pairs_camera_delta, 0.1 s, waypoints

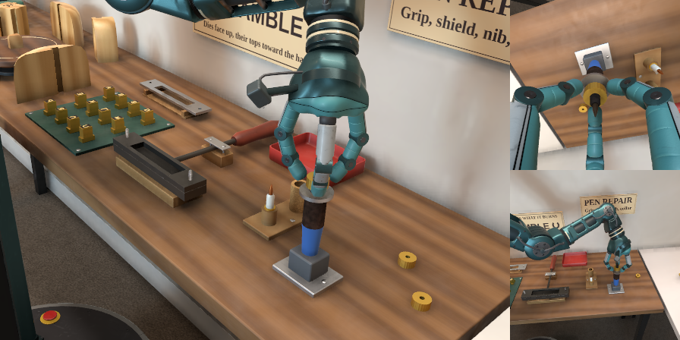R 79 6 726, -5 87 49, 6 -48 87, 33, tips 0 -25 152, 22 13 153, -21 12 152. Base. Camera 507, 5 -88 -48

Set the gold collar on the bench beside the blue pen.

position x=+1 y=+0 z=+0 rotation rx=-1.5 ry=+23.4 rz=+13.3 grip=+1 thumb thumb_x=+0 thumb_y=+0 thumb_z=+0 index index_x=+0 index_y=+0 index_z=+0 middle middle_x=-1 middle_y=+1 middle_z=+1 | base forward=+0 left=+0 turn_left=+0.0
